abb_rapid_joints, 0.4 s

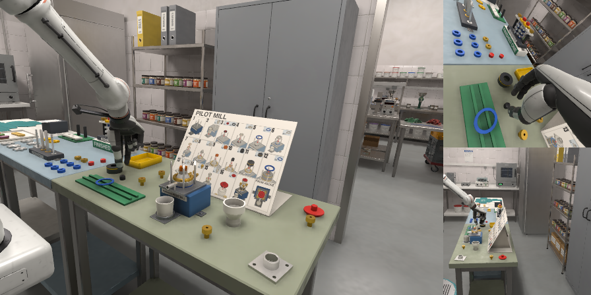R joints -10 4 128 45 28 -84, 535 176 71, 1 0 -100, 74 68 1, 30, tips 22 41 177, 34 92 178, 9 92 178, -14 57 94, -30 55 84. Torso joints 514. Base. Camera 3 -631 371, 80 55 -25, 57 -82 5
MoveAbsJ [-9.9,3.8,127.9,45.3,28.2,-83.9], vmax, fine, tool0;
g_MoveTo 30.4;
Set_thumb [21.6,40.6,176.6];
Set_index [33.6,92.0,178.5];
Set_middle [9.3,92.4,177.8];
Set_ring [-13.8,56.9,94.0];
Set_little [-30.0,55.2,84.3];
Set_torso [513.9];
Set_base [0.0,0.0,0.0];

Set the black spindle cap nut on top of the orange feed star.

MoveAbsJ [-9.9,7.5,129.4,56.4,25.0,-94.2], vmax, fine, tool0;
g_MoveTo 30.5;
Set_thumb [21.7,40.4,176.7];
Set_middle [9.2,91.6,177.7];
Set_ring [-13.9,56.4,93.5];
Set_little [-29.5,55.1,84.2];
Set_base [0.0,-0.1,0.0];
